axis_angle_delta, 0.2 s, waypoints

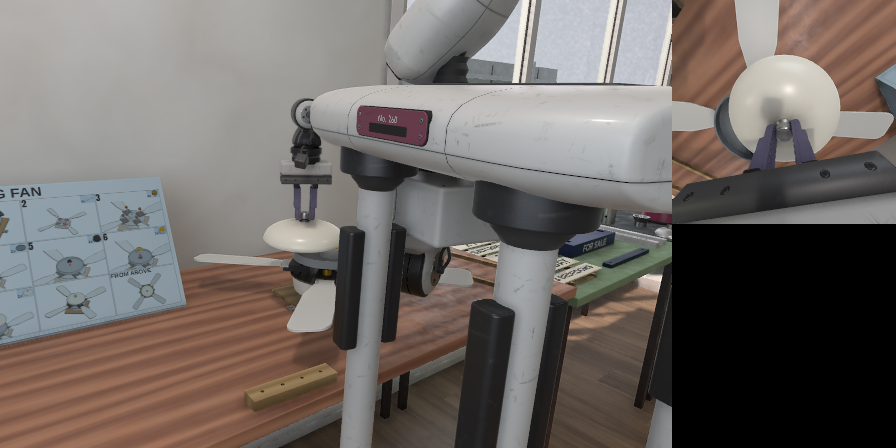R 566 64 222, 0 0 -100, 28 96 0, 21. Base. Camera -446 485 490, 87 -43 -25, -43 -90 4

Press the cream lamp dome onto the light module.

position: 0.7 -5.0 -0.4; rotation: -0.98 -0.06 -0.19 0.2; gripper: 0.0
base: 0.0 0.0 0.0
